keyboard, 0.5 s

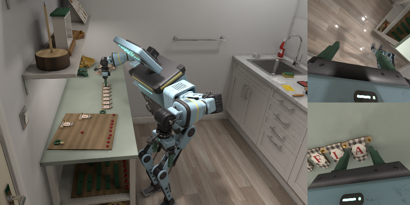R -404 952 2152, 1 100 1, -16 -1 99, 60. L 66 764 920, 0 100 0, -55 0 84, 110. Base. Camera 977, 2 47 88, 100 -4 0

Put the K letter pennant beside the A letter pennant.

R> a10 r36 s83 e1 z3
